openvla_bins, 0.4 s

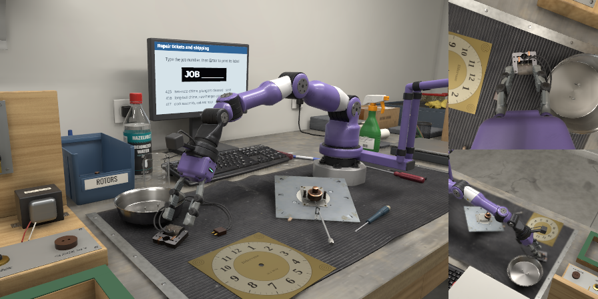R -84 124 681, -31 91 -28, -87 -15 48, 36. Camera 315, 1 -98 -22

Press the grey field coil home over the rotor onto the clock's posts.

124 136 126 128 128 128 111
